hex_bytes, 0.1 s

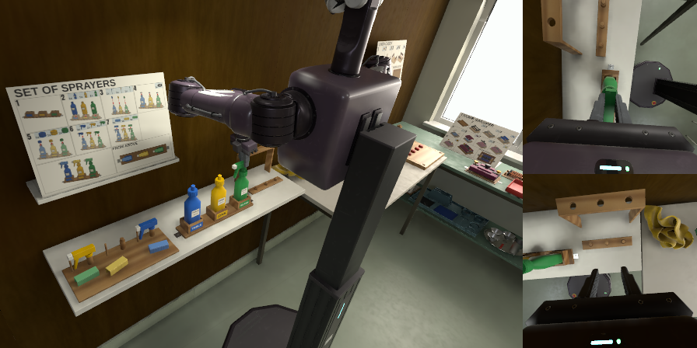R 191 638 1268, -13 98 13, 72 0 70, 40. L 16 662 1121, 12 98 13, 70 1 -72, 17. Base. Camera 1691, 7 53 84, 99 -13 0

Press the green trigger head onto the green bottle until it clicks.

800800800800800800A2C7FD7FB829800800800FED800800800
